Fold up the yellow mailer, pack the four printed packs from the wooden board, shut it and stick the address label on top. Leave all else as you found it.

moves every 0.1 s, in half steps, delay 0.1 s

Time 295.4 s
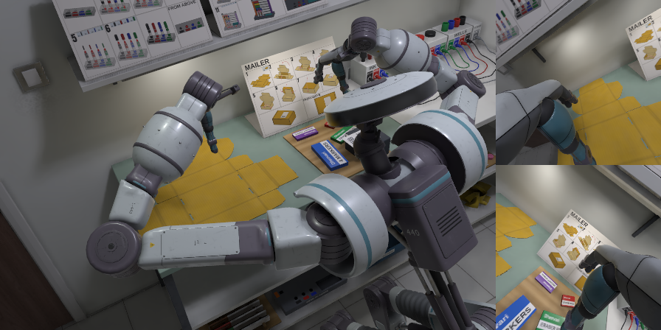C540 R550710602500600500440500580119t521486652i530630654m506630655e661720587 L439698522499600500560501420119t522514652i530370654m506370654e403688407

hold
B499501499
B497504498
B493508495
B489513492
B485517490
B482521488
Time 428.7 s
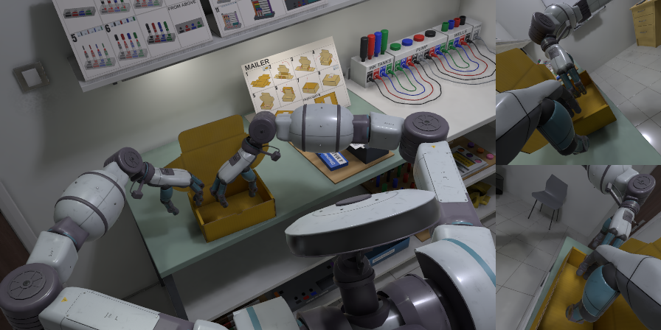C540 R463745503499600500405500469072t521512653i530604655m506605655e596693490 L420738492510599505410511457053t522479653i530406655m506406654e369683373

R507578523e500540500 L391478501499494468500t500496500i500505500m500505500e495528488
R503562511500500500500e498530499 L393486521498492466500t500496500i500505500m500505500
R500544506e498520499 L402488538500492466500t500496500i500505500m500505500e508544540
R500526500 L423492558496496472500t500496500i500505500m500505500e521554572
R500518500 L446500571492498479500t499496500i500505500m500505500e533556601
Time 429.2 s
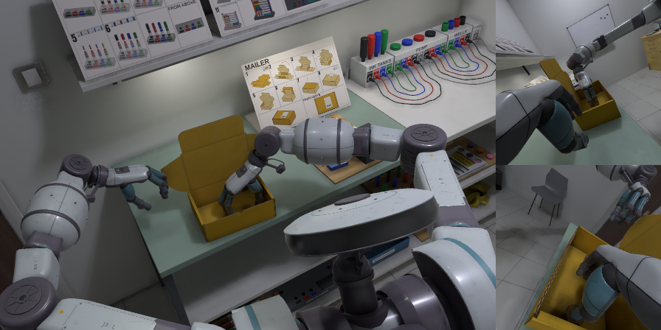C540 R465762508500600500405500470072t521512653i530603655m506604654e597702490 L397730493536593507419535454039t522474653i530414655m506414654e368691371

Ri500501500 L480504584490500486500t499496500i500505500m500505500e544544612
R502518501 L510508583490502491500t500496500i500505500m500505500e549540610
L542506566493504496500t500496500i500505500m500505500e541538578
Ri500502500 L563504541t500495500i500505500m500505500e520528536
L570502510499500502500t500495500i500505500m500505500
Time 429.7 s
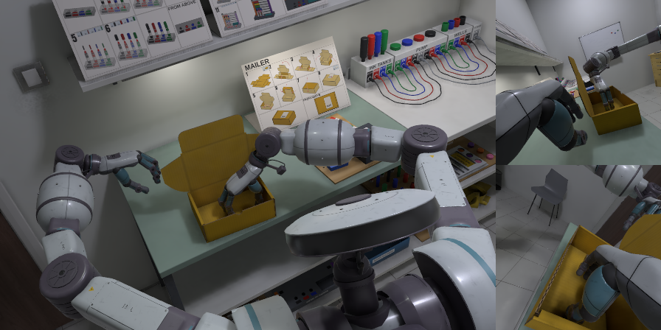C540 R465762508499600500405499470072t522512653i530603655m506604654e597703490 L394729510548587501424543452026t521468653i530422655m506422654e378702396

R500518500 L566502483505496504500t500495500i500505500m500505500
Rm499500500 L556504457511492506500t500495500i500505500m500505500
L548506440514486509500t500495500i500505500m500505500e452504386
Ri500502499 L546504441516480509500t500495500i500505500m500505500e455496377
L547502452518474510500t500495500i501504500m500505500
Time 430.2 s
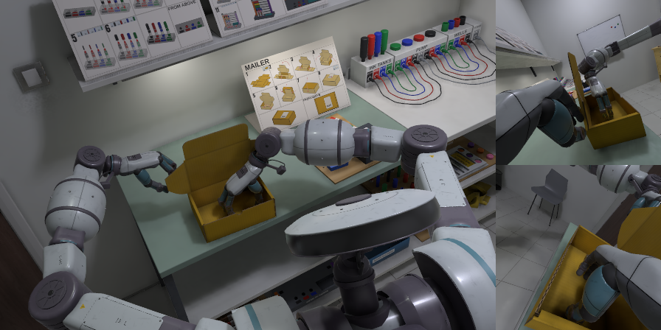C540 R465762508499600500405499470072t522512653i530603655m506604654e597703490 L409729507545589506423541451011t521461653i529430654m506429654e371705382

L548502467514468509500t500495500m500504500
L548500481512464508500t500495500m500503500
Ri500501501m500501501 L548500494513462506500t500495500i500499501
L547498502513464504500t500495500
L534500504508476502500t500498499
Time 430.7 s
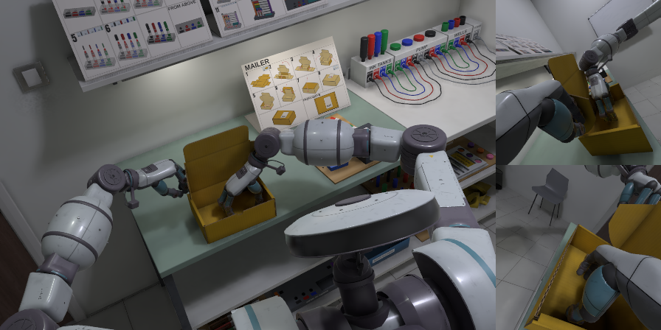C540 R465762508500600500405500470073t521511653i530604654m506604654e597702490 L420729499530591529436542435000t522454653i530437654m506436654e365702359

L520498504504490501500t501492498i500504499m500500499
Ri500506500m500503501 Lt500495498i500502499m500499500
Lt500496499
Rt499502500i500507501
Ri500507501 L509502505501500503500
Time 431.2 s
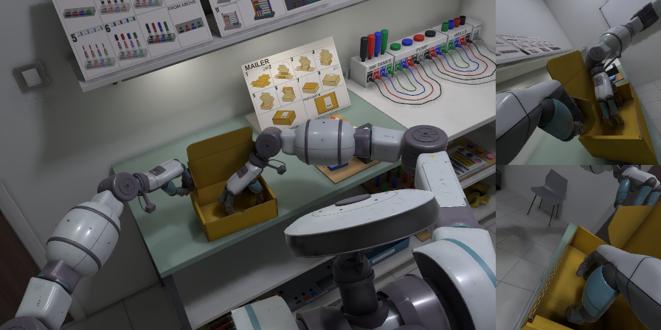C540 R465762508499600500405499470071t522511653i530602654m506603654e598703490 L423728499526590536444544430000t521452653i530437654m506439653e364701355

L523502514505488504500e499484497
Ri500508500m500503501 L540500521510474503500e499472497
L545500525511472504500e501466509
Ri501510500m500503501 L540500525511476506500e502470513
Rm500504501 L533502527509478505500e503480518
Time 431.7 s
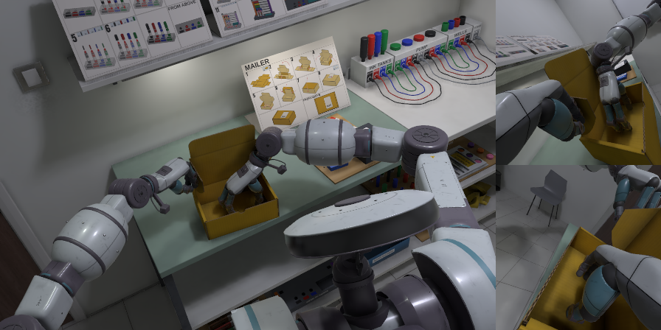C540 R465762509498600500404498470071t521512653i529603655m506603655e598703490 L428728502520588544455548425000t521451653i530436654m506440653e364697354

Rt501501500i500499500 L528504532510478503500e504502526
Rt501504500i500499500m500500501 L526506538511478504500e504526533
Rt501507500i500496500m500498500 L522508543511478504500e506548540
Rt502511500i500493500m500497500 L513504544512480502500e509554538
L508506540510484501500m500498501e509546537
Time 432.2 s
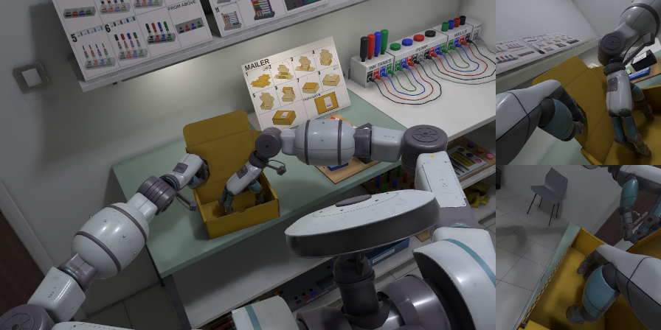C540 R465762508499600501404499470075t520511653i530610655m506604654e597703490 L434727510509583554469554422000t521451653i530436654m506439653e365699361

L504504528506490502500e507528525
Rt501506500m500499500 L501504517
Rt501503500i500497500
Rt501500500
Rt501499500i500498500m500501500
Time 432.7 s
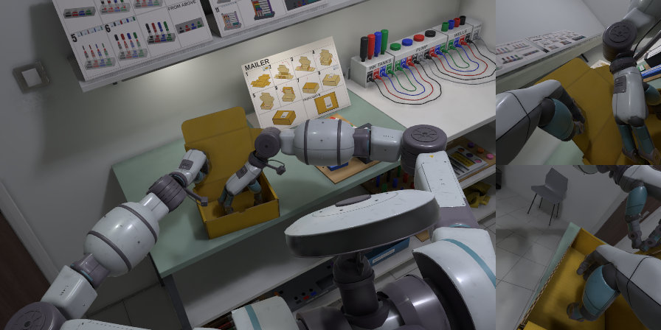C540 R465762508500600500405500470069t521516653i530607655m505602654e597703490 L435727516504581559475558422000t521451653i530436654m506439653e366705366

Rt501499500i500499500 L501504504
Rt501498500
hold
hold
Rt501497500
Ri500500501
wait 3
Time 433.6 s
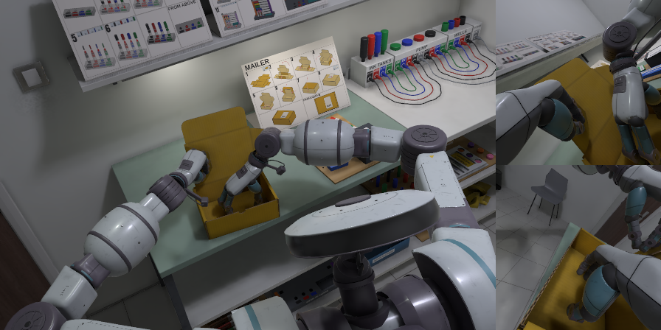C540 R465762508499600500405499470070t521515653i529606655m505603654e597703490 L435727516504581559475558422000t521451653i530436654m506439653e366705366

L499504502
Ri500501499 L501502498
L505502491
L507502483
L509504480
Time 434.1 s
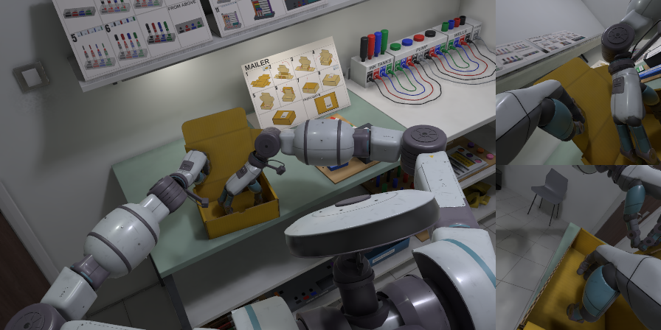C540 R465762508500600500405500470070t521515653i529607654m505603654e597703490 L436727514504581559475558422000t521451653i530436654m506438653e366705365

L507504483
L507504492
L503504499
hold
hold
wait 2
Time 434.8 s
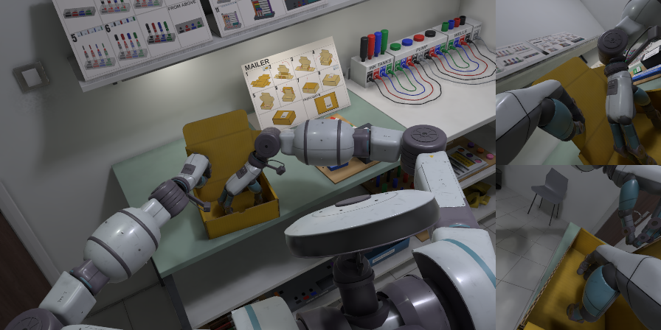C540 R465762508500600500405500470070t521515653i529607654m505603654e597703490 L437728511504581559475558422000t521451653i530436654m506438653e366706363

L501500503
hold
hold
L501502503
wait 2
L501502511
L503502518500504500500
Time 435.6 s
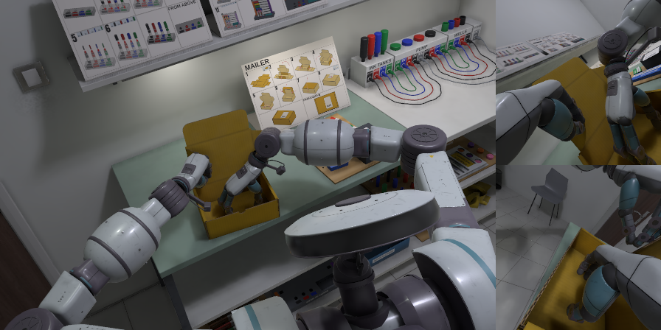C540 R465762508500600500405500470070t521515653i529607654m505603654e597703490 L437727511504581559475558422000t521451653i530436654m506438653e366706363

L506504529500506500500
L506504535500508500500
L506504535498508499500
L505502531498506499500
L502502520500504500500
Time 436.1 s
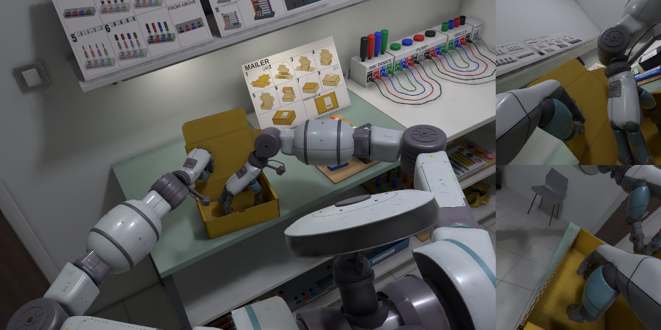C540 R465762508500600500405500470070t521515653i529607654m505603654e597703490 L439727518507581558471557423000t521451653i530436654m506438653e367705368

L501504511
hold
hold
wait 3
L499502502
L502502492
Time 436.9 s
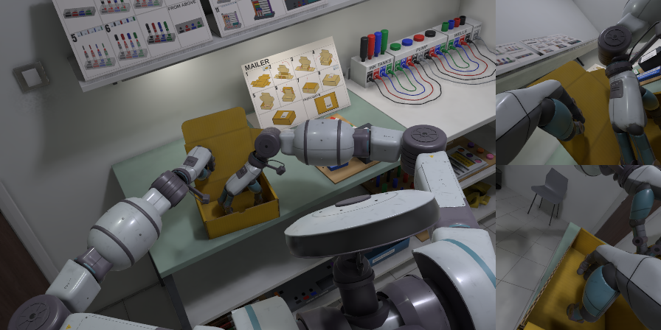C540 R465762508500600500405500470070t521515653i529607654m505603654e597703490 L439727519508581558470558424000t521451653i530436654m506438653e367705370

L507502483e496492486
L509504478
L507502479
L504504487
hold
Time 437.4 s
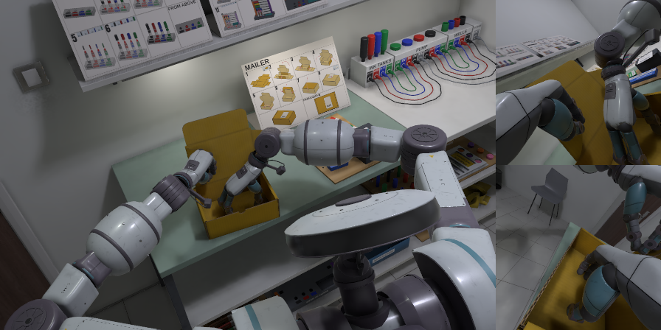C540 R465762508500600500405500470070t521515653i529607654m505603654e597703490 L441727515508581558470558424000t521451653i530436654m506438654e367704367

hold
hold
R502510501t501506500i500497500m500496500 L497502495496502501500t501500500i500499500m500496501
R502498501t501515499i500491500m500493500 L497502482491504501500t500512501i500485502m500484503
R506470500t502524497i500485500m501490499 L496500459485508502500t501522501i500477501m500473501
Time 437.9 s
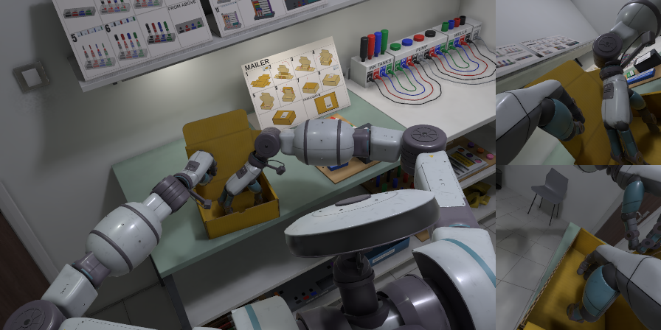C540 R465762508500600500405500470068t521516653i529606654m505602654e597703490 L441728513508582557469556423000t521452653i530435655m506436654e366704366

R511438499t502525496i500483499m501489499e508466500 L498498439481510500500t500528500i500471500m500471500
R522408496t501520496i500485499m500489499e517452499 L499492422479508502500t500521499i500481499m500477499
R532400498t501514497i500488498m500489499e531452495 L503492417477506501500i500488499m500487499
R550408507497500503500t498486504i500503501m500502501e551466491 L508496435479504502500m500496500
R568428524493502508500t498485505i500503502m500502502e567484487 L511502459481504500500
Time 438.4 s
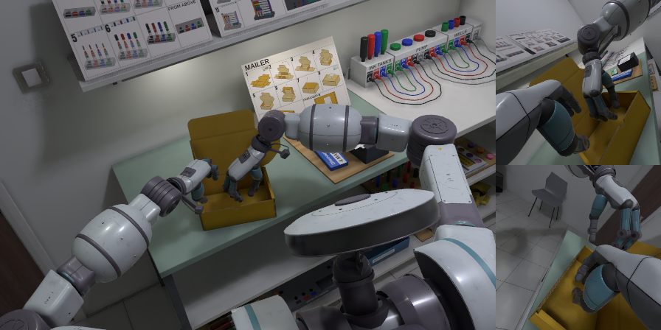C540 R469747508500600501405500470018t523547648i529584653m506586653e601695490 L441727498510589544464544418058t522481653i530404655m506401654e364696356

R566462529493502508500t498491504i500500502m500499502 L511506485485504500500
R538486520t500501501m500496501
R509502505497500501500t500505500i500494500m500495500 L501502503496500499500
Rt500505500i500494500m500495500
R496500499i500494500m500495500
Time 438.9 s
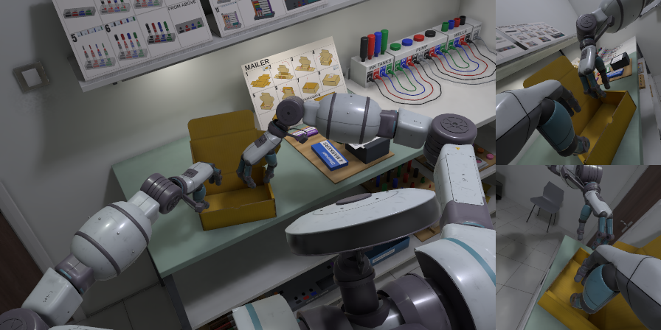C540 R480737512494600497404494471026t521537653i529583655m506584655e612693488 L442728492511593535463536415060t521482653i530402655m506401655e364694355

Rt500503500i500494500m500495500
Rt500504500i500494500m500495500
R502500501t500504500i500494500m500495500
R523496514497502503500t500504500i501494500m500495500 L504502501498500499500
R556490530494504511500t500504500i501493500m500495500 L510504501494502500500
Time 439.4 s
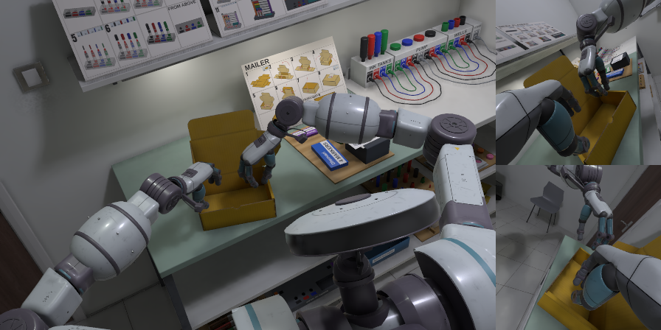C540 R480737512495600497404494471011t522543653i529573655m506576655e612694488 L442728492511593535463536415060t521482653i530402655m506401655e364694356

R587488549491504516500t500504500i500493500m500495500e576526478 L520512510487504500500
R603486558488504517500t500504500i500494500m500494500e582528473 L529524522482504503500
R604486564488506519500t500504500i500496499m500494500e574530473 L533546536477506507500
R596488568485506520500t500504500i500498499m500494500e563534474 L536568547472508510500
R580488578483506522500t500507498i499495498m500498499e537532482 L535584549471506514500
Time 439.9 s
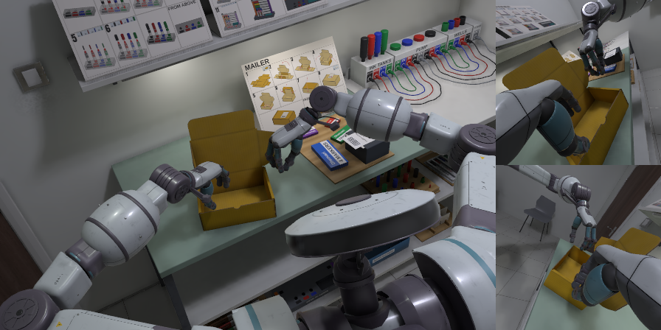C540 R500733523482598490405480476000t522548653i530565655m506568655e629700482 L448733496510597523460525412060t521482653i530402655m506401655e366694366

R565490586480506523500t501516494i499489496m500496497e511534493 L531596541472504514500
R536490591481506519500m500496498e477528507 L523602526477502512500
R508498595481504515500t501506498i500494498m500499500e443522522 L515630519483500507500
R469510593481500509500t501500500i500498499m500502501e413512531 L503644516494500500500t508493502
R490516486504500495500e524494491 L488512513502500494500t514492503i500499500m500499500e493504487
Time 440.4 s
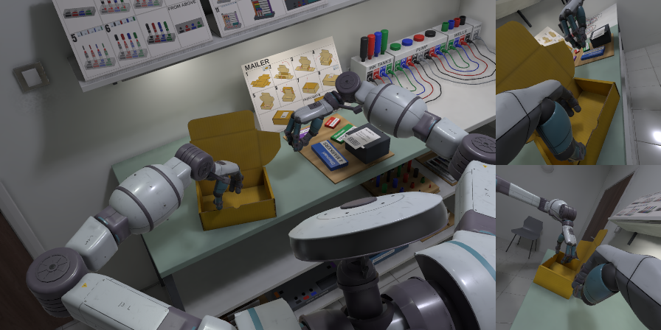C540 R514728543462589476410458486000t521551652i530565655m506564653e629707482 L456743502495600496455494411069t509491651i530402655m506401655e375690391

R497518455512500489500t500501499i500498499 L477504505510500488500t518486503
Lt517484502
Lt502497500
Lt497502499
Lt495504499
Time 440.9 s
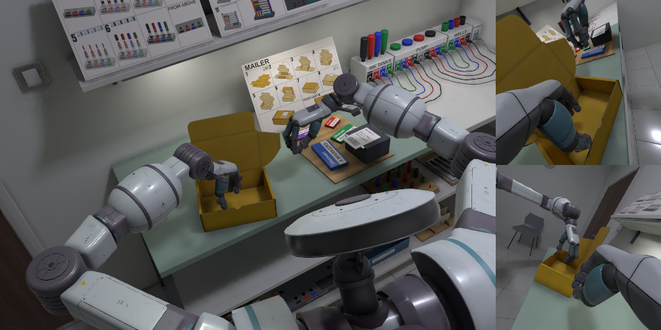C540 R513729540466592480409462484000t521550652i530565655m506566654e632706481 L454744503497600498455497411058t526479654i530401655m506401655e375690391

Lt496504499
L499504504503502499500t498501500i500501500m500501500
R502498501499502502500t501502500 L498508508503508497500
R504498508497506501500 L497522518506514495500t500499500
R507502517497508503500 L495538528506520494500
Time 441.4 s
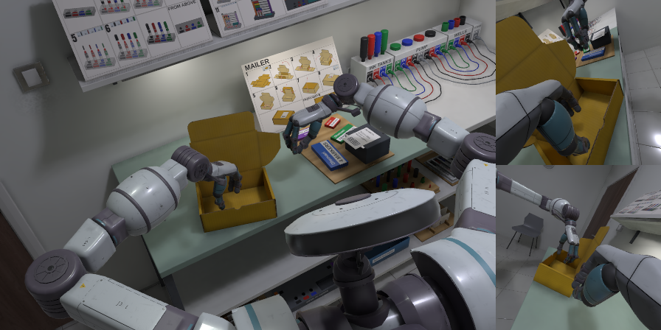C540 R513730540465591479409462485000t521550653i530565655m506566654e632706481 L453745505500600500452500412061t521483653i530402655m506401655e374691389

R508502521495510503500 L495550528506518495500
R510502520495512503500 L497558518505512497500
R509498518495512503500 L501558509503506499500e501526503
R509500518497512503500 L501552503503502499500e501516503
R507500517497510503500 L501538503e501510503
